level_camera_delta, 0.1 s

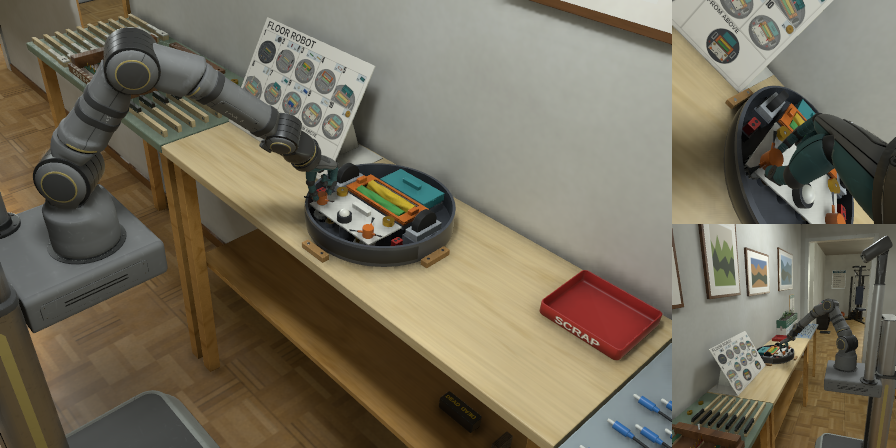R -24 838 1265, 0 100 0, 77 0 64, 14, tips 13 21 104, 13 56 105, 6 38 53. Base. Camera 922, 0 59 81, 100 -1 0

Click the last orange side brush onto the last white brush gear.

R498494500500500500504t500498500i500502500m500500501 B500500500
